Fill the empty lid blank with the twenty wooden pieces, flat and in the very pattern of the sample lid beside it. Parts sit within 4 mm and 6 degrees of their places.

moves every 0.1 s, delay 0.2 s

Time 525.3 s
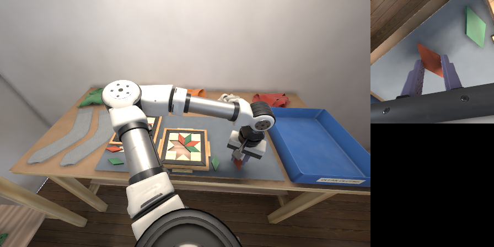C545 R551626321500600499409500542029e461558320

R444500513500487500500e450505463
R441500514500487500500e451505458
R441500514500488500500
R444500513500488501500
R451503511500488501500
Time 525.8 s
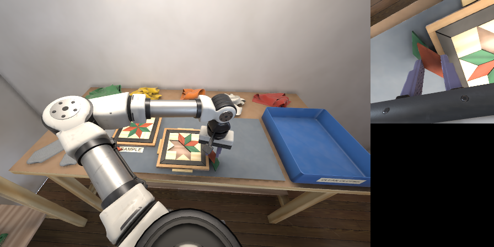C545 R519625328501600500402501519029e436560300

R460505510500489500500
R473507507500492500500
R485507504500495500500
R494505502
hold
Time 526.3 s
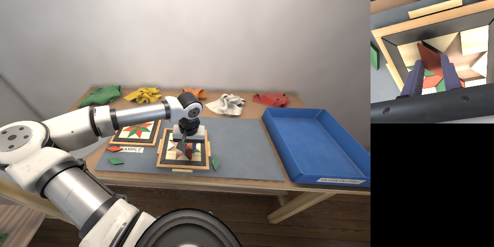C545 R504628332501600500400501505029e426561287

R500500500500500501500
hold
hold
hold
R500501500
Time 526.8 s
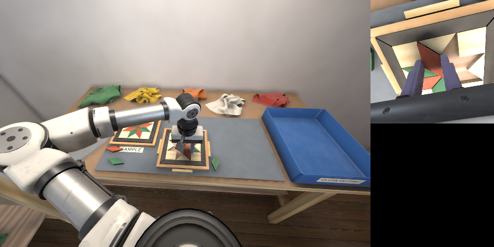C545 R504628332500600499400500504029e426561287

R500502500
R500504500
R500505500
R501504499500501500500
R502502498
hold
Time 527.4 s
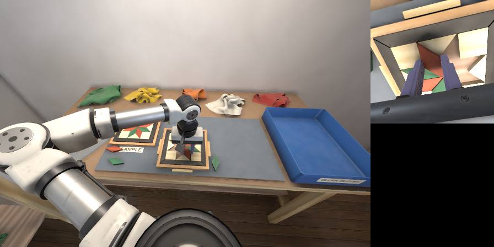C545 R504630332500600500400500505029e426562287

R500501499
R500501499
hold
hold
R500501499
R500501500
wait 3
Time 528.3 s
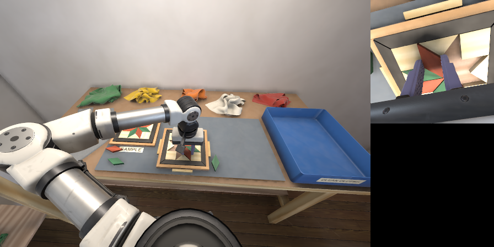C545 R504631332500600500400500505029e426562287

R500500500499500500505
hold
hold
hold
hold
hold
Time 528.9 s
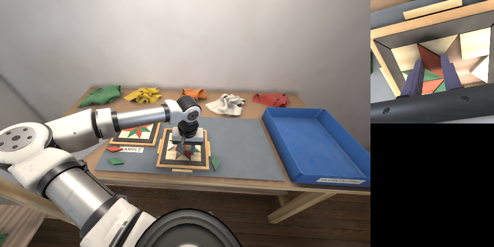C545 R504631332500600499400500505034e426562288

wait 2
R503493499
R507486498500501500500
R515485495501507500500
R525489493501514500500
R539494489500519500500
